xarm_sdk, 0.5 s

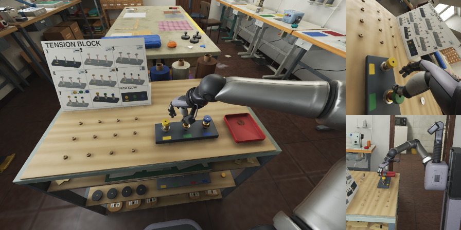R 462 -71 94, 0 0 -100, 76 65 0, 31, tips 14 21 103, 20 64 105, 5 64 106, -8 34 55. Base. Head -7 47. Camera 129 -9 471, 68 -8 -73, -12 -99 0
arm.set_servo_cartesian([462.3, -71.0, 93.7, -180.0, 0.4, 130.3])
arm.set_gripper_position(326)
arm.move_thumb(14.4, 20.8, 103.4)
arm.move_index(20.0, 64.3, 105.3)
arm.move_middle(5.1, 64.4, 105.6)
arm.move_ring(-8.3, 33.8, 55.2)
base.move(0.0, 0.0, 0.0)
head.move(-6.8, 46.9)

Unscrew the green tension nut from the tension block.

arm.set_servo_cartesian([452.6, -100.5, 90.9, -180.0, 0.3, 130.3])
arm.set_gripper_position(410)
arm.move_thumb(12.9, 13.6, 104.4)
arm.move_index(20.0, 64.4, 105.2)
arm.move_ring(-8.2, 33.8, 54.9)
base.move(0.1, -0.2, 0.0)
